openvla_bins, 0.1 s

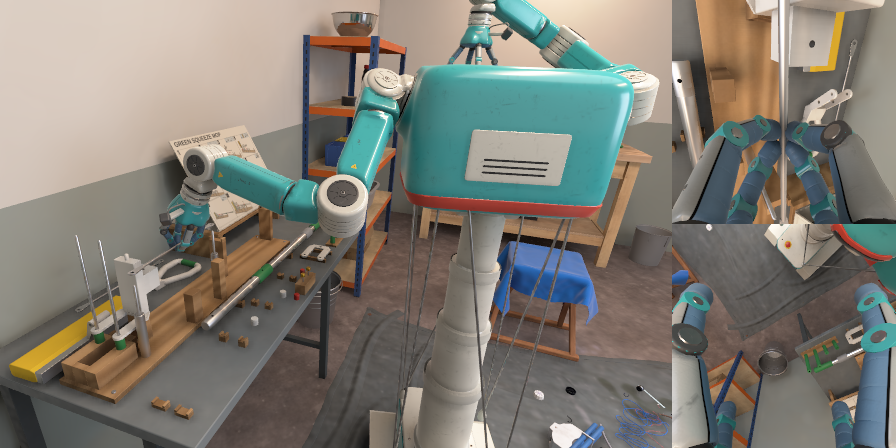R 384 -421 1102, -4 93 37, -99 -7 7, 126, tips 0 -73 123, 72 0 123, 0 72 123, -72 0 123. L -355 44 870, -45 78 43, -78 -11 -61, 8, tips 0 10 122, 11 0 123, 0 -11 123, -10 0 123. Base. Camera 584, 4 -93 -37

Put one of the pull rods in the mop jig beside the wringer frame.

128 128 128 128 128 128 255 128 128 128 128 128 128 128 128 128 128 128 128 128 130 129 130 128 127 0 128 128 128 128 128 128 128 128 128 128 128 128 128 128 128
